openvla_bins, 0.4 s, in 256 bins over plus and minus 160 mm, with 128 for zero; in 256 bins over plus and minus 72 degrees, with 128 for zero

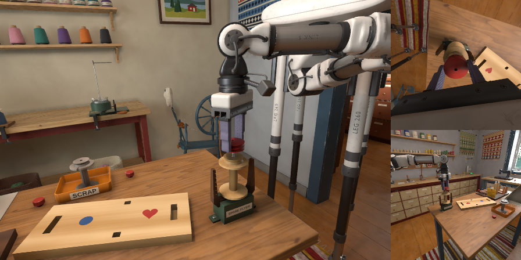R 90 29 501, 5 95 30, -62 27 -74, 51. Base. Camera 385, -5 -95 -30

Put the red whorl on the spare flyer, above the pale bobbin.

128 135 130 128 128 128 100 128 128 128
